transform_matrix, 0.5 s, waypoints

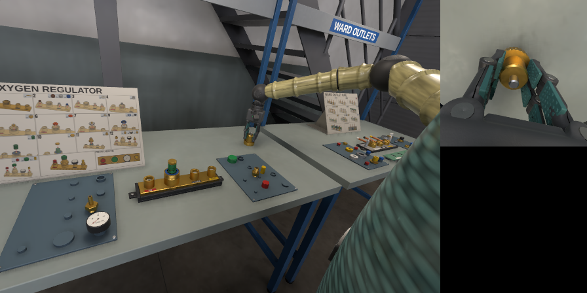R 815 -527 927, 0 1 -100, 89 45 1, 36. Camera 181 255 1334, 66 -60 -45, -61 -78 14
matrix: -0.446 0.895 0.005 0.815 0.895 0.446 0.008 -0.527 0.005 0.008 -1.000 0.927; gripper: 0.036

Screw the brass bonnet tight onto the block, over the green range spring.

matrix: -0.500 0.866 0.003 0.811 0.866 0.500 0.009 -0.513 0.006 0.007 -1.000 0.957; gripper: 0.024
